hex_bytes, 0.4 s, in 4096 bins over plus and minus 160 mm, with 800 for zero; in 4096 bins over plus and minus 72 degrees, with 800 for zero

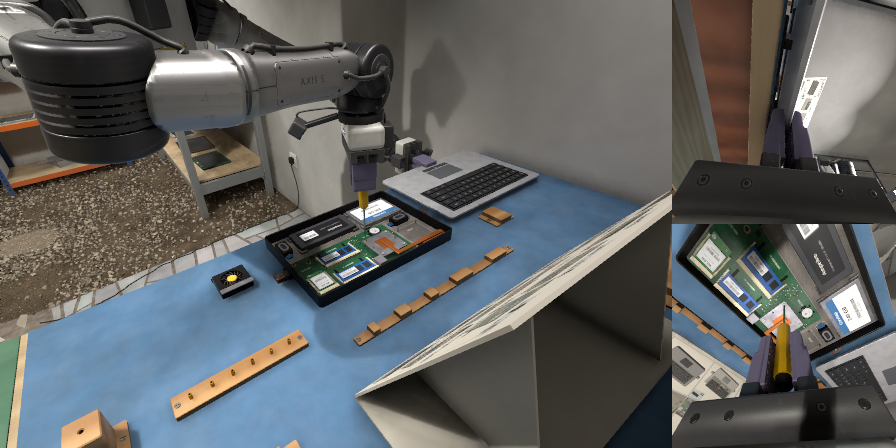R 28 264 545, 0 100 0, -12 0 99, 16. L 219 394 877, 55 0 -83, 0 -100 0, 5. Base. Camera 406, -4 54 84, 100 7 0

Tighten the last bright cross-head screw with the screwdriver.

7FB80C8497F97F4C24FFF800800800800800800FFF800800800
